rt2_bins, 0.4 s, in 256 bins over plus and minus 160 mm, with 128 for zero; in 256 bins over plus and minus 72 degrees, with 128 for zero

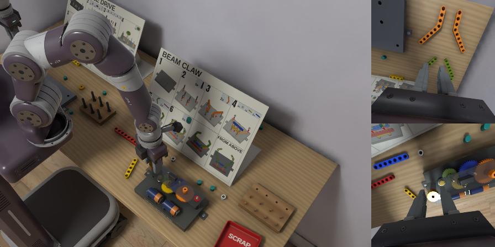R 225 -426 93, 0 0 -100, -18 -98 0, 33. L 287 372 137, 0 0 -100, -1 100 0, 23. Base. Camera -176 -881 1029, 49 40 -78, 64 -77 0

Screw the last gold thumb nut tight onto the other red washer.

0 130 134 157 128 128 133 145 128 128 128 128 128 128 192 128 128 128
